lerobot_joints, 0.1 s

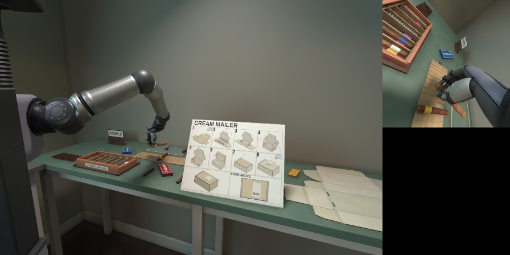R joints 153 58 -14 87 -1 -36 -86, 470 -412 93, 3 -2 -100, 81 58 1, 11, tips 13 27 104, 20 51 105, 5 51 105, -8 35 49. Torso joints 792. Base. Camera -616 -473 411, 97 -14 -20, -14 -99 1
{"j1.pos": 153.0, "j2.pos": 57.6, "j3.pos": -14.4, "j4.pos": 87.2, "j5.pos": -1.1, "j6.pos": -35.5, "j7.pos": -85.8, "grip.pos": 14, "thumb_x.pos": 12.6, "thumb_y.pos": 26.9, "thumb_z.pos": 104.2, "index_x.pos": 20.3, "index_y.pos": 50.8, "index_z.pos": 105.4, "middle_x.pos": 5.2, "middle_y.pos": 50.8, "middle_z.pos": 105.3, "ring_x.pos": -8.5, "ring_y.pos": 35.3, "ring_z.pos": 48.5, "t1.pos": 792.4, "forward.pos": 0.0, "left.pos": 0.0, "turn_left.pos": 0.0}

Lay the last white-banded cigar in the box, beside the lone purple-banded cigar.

{"j1.pos": 158.6, "j2.pos": 53.9, "j3.pos": -20.1, "j4.pos": 97.5, "j5.pos": 2.8, "j6.pos": -21.4, "j7.pos": -78.5, "grip.pos": 0, "thumb_x.pos": 13.5, "thumb_y.pos": 33.6, "thumb_z.pos": 102.6, "index_x.pos": 19.6, "index_y.pos": 47.4, "index_z.pos": 104.6, "middle_x.pos": 5.0, "middle_y.pos": 47.9, "middle_z.pos": 104.1, "ring_x.pos": -8.5, "ring_y.pos": 35.7, "ring_z.pos": 48.0, "t1.pos": 792.4, "forward.pos": -0.1, "left.pos": -0.2, "turn_left.pos": 0.0}
